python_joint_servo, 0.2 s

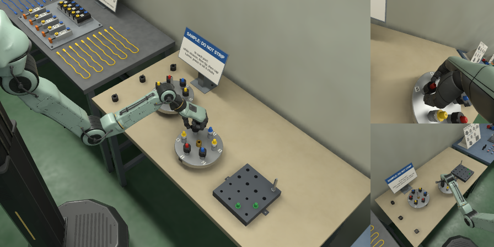R joints -14 20 92 -14 -78 23, 693 128 978, 0 2 -100, 99 -17 0, 27, tips 20 24 149, 20 88 150, 8 52 89, -13 48 79. Torso joints 768. Base. Camera 502 -1016 2328, 8 65 -75, 99 -13 0
arm.servo_j([-0.250, 0.346, 1.613, -0.239, -1.359, 0.404])
arm.gripper.move(0.027)
arm.move_thumb(0.020, 0.024, 0.149)
arm.move_index(0.020, 0.088, 0.150)
arm.move_middle(0.008, 0.052, 0.089)
arm.move_ring(-0.013, 0.048, 0.079)
torso.move(0.768)
base.move(0.000, 0.000, 0.000)

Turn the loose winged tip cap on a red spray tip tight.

arm.gripper.move(0.023)
arm.move_thumb(0.020, 0.028, 0.148)
arm.move_index(0.020, 0.084, 0.149)
arm.move_middle(0.008, 0.053, 0.090)
arm.move_ring(-0.014, 0.049, 0.079)
base.move(0.000, 0.000, 0.001)
